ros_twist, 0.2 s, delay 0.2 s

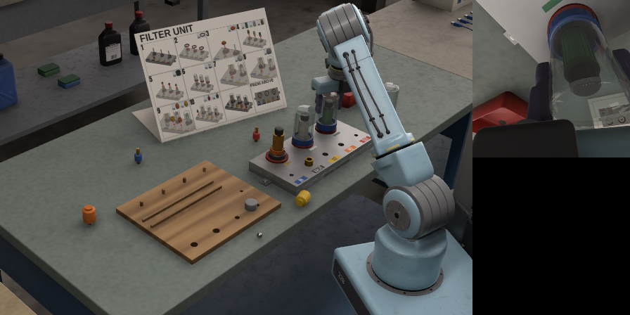R -6 -557 951, 0 0 -100, 99 13 0, 52. Base. Camera 802 1040 1918, -26 -80 -55, -96 29 4

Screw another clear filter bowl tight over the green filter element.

twist: {linear: {x: -0.001, y: 0.003, z: 0.000}, angular: {x: 0.01, y: 0.00, z: -0.17}}
gripper: {position: 0.044}
cmd_vel: {linear: {x: 0.000, y: 0.000}, angular: {z: 0.00}}
